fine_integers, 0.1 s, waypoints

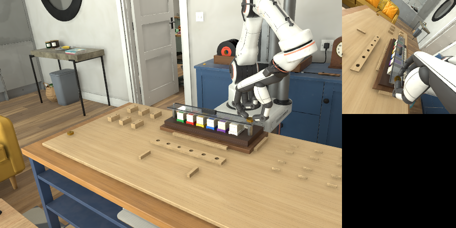R 494 233 944, 1 0 -100, -23 -97 0, 7, tips 24 46 155, 25 85 156, 9 62 94, -14 58 84, -30 58 76. Base. Camera 1372 619 1358, -71 -60 -37, -62 78 -7
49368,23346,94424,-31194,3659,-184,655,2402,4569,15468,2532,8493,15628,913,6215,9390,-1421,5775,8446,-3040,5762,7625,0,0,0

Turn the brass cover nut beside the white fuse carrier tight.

49468,23455,94222,-30478,7732,-3,0,2498,5300,15150,2600,7816,15296,913,6347,9311,-1482,5975,8306,-2976,5756,7575,-35,8,5
